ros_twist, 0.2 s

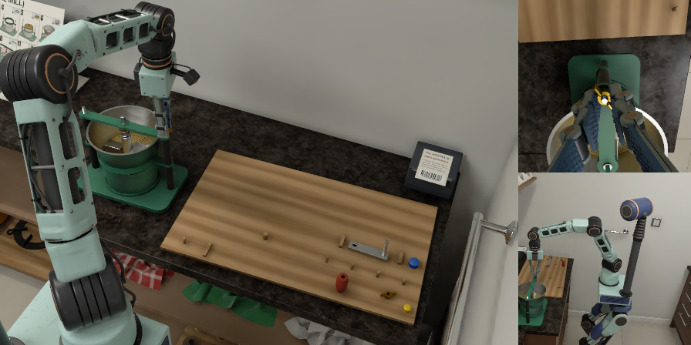R 523 129 1041, -1 0 -100, -96 -26 1, 14. Base. Camera -432 -477 2013, 66 25 -71, 38 -92 2

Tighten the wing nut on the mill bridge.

twist: {linear: {x: 0.000, y: 0.000, z: 0.000}, angular: {x: 0.01, y: -0.04, z: -1.03}}
gripper: {position: 0.000}
cmd_vel: {linear: {x: 0.000, y: 0.000}, angular: {z: 0.00}}
